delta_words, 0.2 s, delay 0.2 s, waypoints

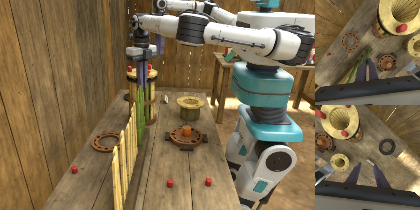R 14 260 1343, 0 100 0, -43 0 90, 48. L -62 326 931, 0 100 0, 71 0 71, 9. Base. Camera 608, 1 41 91, 100 -2 0

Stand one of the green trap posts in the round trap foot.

R right 0 L up 26 tipaway 0 close 9 B500500500
